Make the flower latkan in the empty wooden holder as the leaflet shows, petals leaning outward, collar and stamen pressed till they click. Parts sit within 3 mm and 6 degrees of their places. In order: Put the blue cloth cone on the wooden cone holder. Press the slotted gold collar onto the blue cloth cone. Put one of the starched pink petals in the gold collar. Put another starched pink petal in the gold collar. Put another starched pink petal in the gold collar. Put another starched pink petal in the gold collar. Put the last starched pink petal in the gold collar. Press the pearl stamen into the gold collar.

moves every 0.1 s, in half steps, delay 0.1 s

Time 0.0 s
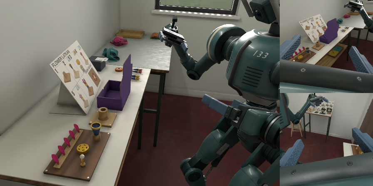C528 R544567491500508400406466497110e589622550 L554568368452507588584533543110e626621334

hold
B501501499
B504504497
B507508494
B511512491
B514516488
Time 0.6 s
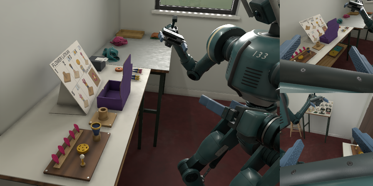C528 R543567489499508400406466498110e589622548 L551568366453507588585533542110e624621332

B518520485
B521523482
B524525480
B526528479
B528531477
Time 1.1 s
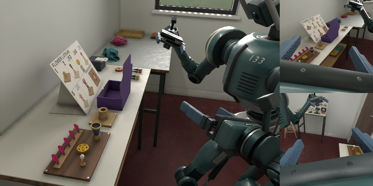C528 R538567480492508401406466505110e588622536 L538568357459507591587533536110e609621319

B530532475
B532534473
B533535472
B534536472
B534537472
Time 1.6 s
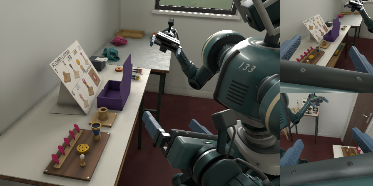C528 R529567466482508402407466514110e585622518 L517568344469507595591533527110e585621299

B534536472
B534536471
B533535472
B531534474
B530532475
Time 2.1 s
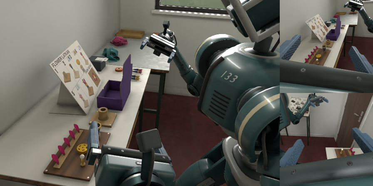C528 R519567453472508404409466524110e580622498 L493568333479507598593533517110e555621281

B528530477
B526528479
B523525481
B520521483
B517518485
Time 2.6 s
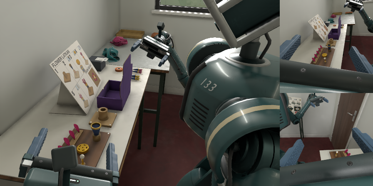C528 R509567444464508407411466531110e574622483 L474568326488507599594533509110e530621269

B513515488
B510511492
B506507495
hold
hold
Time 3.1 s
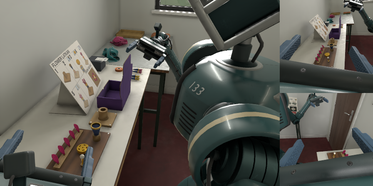C528 R505567440461508408413466535110e571622476 L466568324491507599594533506110e519621264

hold
hold
hold
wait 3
R498494498498500502500
R495488495497500506500
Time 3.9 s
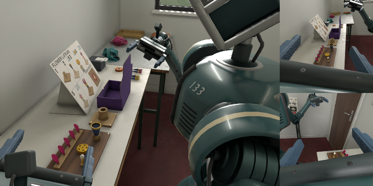C528 R505567440461507408413466535110e571622476 L466568324491507599594533506110e519621264

R491482491493500511500e496500501
R488476487492500513500e498498502
R486468486490500516500e494498503
R484462484486502518500e490498503
R482456484483502521500e490500501
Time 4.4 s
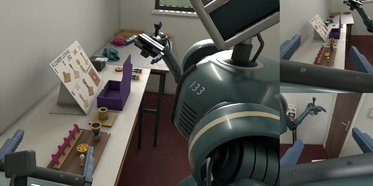C528 R502560437461495408417458537110e569621477 L466568324491507599594533506110e519620264

R482450484481502525500e488500502
R480446485479504525500e488500502
R480444487477508525500e486500502
R478440489475510526500e484500502
R477438491473512524500e482498504
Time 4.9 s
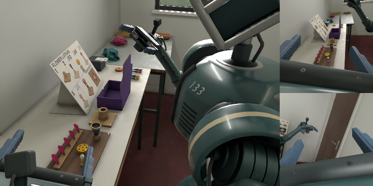C528 R497545433461468413430449550110e566621478 L466568324491507599594533506110e519621264

R475440495471514522500e484498502
R474442502470516520500e482498502
R471446506470520518500e482496502
R467452509470524514500e482496504
R463460513469526508500e482496504
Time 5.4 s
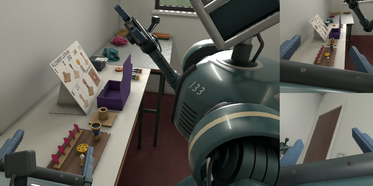C528 R490529432459439433449454573110e560620479 L466568324491507599594533506110e519621264

R462468517470528504500e480496503
R456478520471530498500e480494503
R452492521473532492500
R450506519476534487500e482492504
R450518517481534480500e481492507
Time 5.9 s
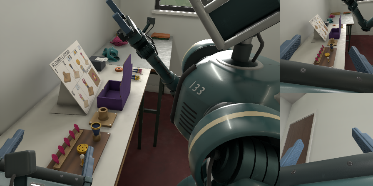C528 R478523437443425466473478594110e555618480 L466568324491507599594533506110e519620264

R440536506484526470500e477488509
R430564473486502459500e476478515
R423584442485480452500e474470520
R417600443478476442500e468468519
R418612461475486435500e464468517
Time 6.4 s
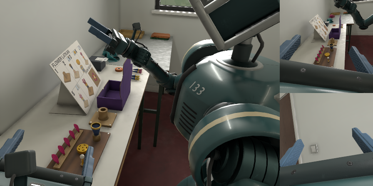C528 R459538430418447478473501596110e548614483 L466568324491507599594533506110e519621264

R426622476478496430500
R443630482484504429500
R464634485492506430500e467466511
R484634486499508432500e469464512
R499632494505510433500e471466510
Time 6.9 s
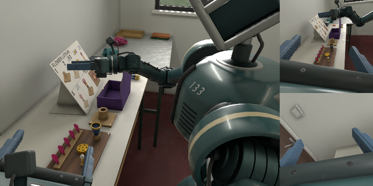C528 R443573423402505482484530594110e538606485 L466568324491507599594533506110e519621264

R514624500507510436500e473470508
R527612506512510442500e477472507
R534600513515510447500e478474505
R539584517516508451500e482476504
R541570521514508456500e484478504
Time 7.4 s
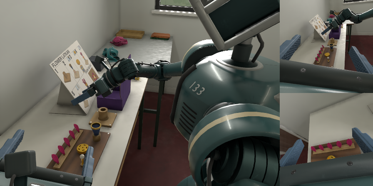C528 R449604424418557494508521597110e531599487 L466568324491507599594533506110e519621264

R541558521515508462500e486480504
R537546521514506468500e488484500
R533536518513506474500e492488503
R526526515509504481500e492490499
R518516512506504487500e496492501
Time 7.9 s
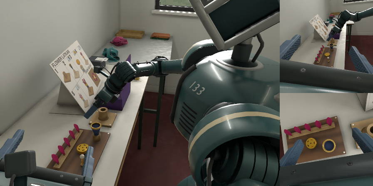C528 R459618429440580508518504598110e528594488 L466568324491507599594533506110e519621264

R511510507505502491500
R505504503
hold
hold
R501508496500510500460
R503520490500524500460
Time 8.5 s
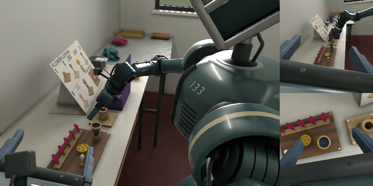C528 R460620431444582511519500598110e528593488 L466568324491507599594533506110e519620264

R504536483500542500460
R505548479500556500463
R505550481502554500500
R504546485502544500500
R497538496500528502500
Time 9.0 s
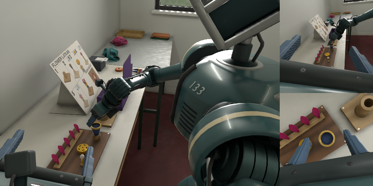C528 R462631426454583531556500583070e518603476 L466568324491507599594533506110e519620264

R493534505500514502500
R491528507500504500500
R493520507500500498460
R497510505500500500460
R500502502500500500460
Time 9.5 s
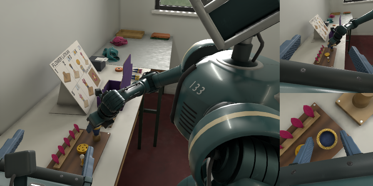C528 R460639427459583538567500574060e517607472 L466568324491507599594533506110e519620264

R500500500500498500460
R500498500500498500460
R500498500500500500490
R500500500500500500490
R500500498500500500490
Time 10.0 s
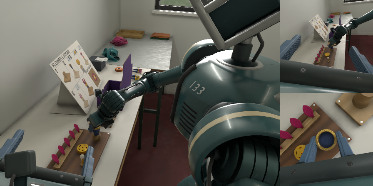C528 R460639427459583538567500574042e518607472 L466568324491507599594533506110e519620264

R500500500
hold
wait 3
R500488500
R500472500
R500450498
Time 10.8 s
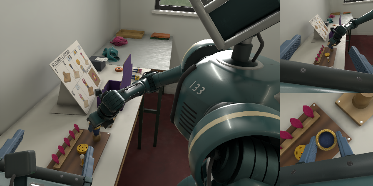C528 R460638427458583538567500574042e517606472 L466568324491507599594533506110e519620264

R498434502e473458510
R498436518e480436529
R501448538500502500500e498430541
R503470566e529428561
R504488590e558436571
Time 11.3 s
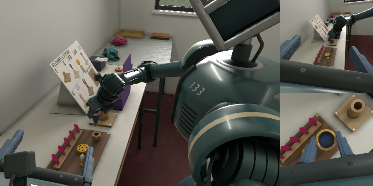C528 R460623431458583538567500574042e513594478 L466568324491507599594533506110e519621264

R506498600498500500500e575456564
R506500600
R505502594
R505506582
R504520556
